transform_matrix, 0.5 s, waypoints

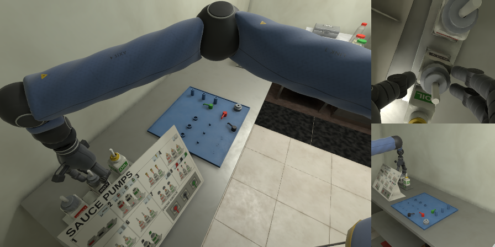R 900 90 141, 0 0 -100, 96 29 0, 53, tips 0 -38 177, 15 37 178, -15 37 178. Base. Camera 479 161 729, 35 -58 -74, -85 -52 1
matrix: -0.285 0.959 0.000 0.900 0.959 0.285 0.000 0.090 0.000 0.000 -1.000 0.141; gripper: 0.053; thumb: 0.000 -0.038 0.177; index: 0.015 0.037 0.178; middle: -0.015 0.037 0.178
base: 0.000 0.000 0.000

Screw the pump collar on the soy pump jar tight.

matrix: -0.962 0.275 -0.001 0.903 0.275 0.962 -0.003 0.088 0.000 -0.003 -1.000 0.140; gripper: 0.054; thumb: 0.000 -0.039 0.177; middle: -0.015 0.038 0.178
